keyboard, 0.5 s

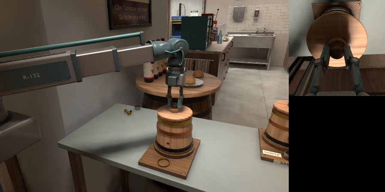R 119 328 758, 0 100 0, 90 0 -44, 29. Base. Camera 557, -1 36 93, 100 2 0

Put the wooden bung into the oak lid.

> z16
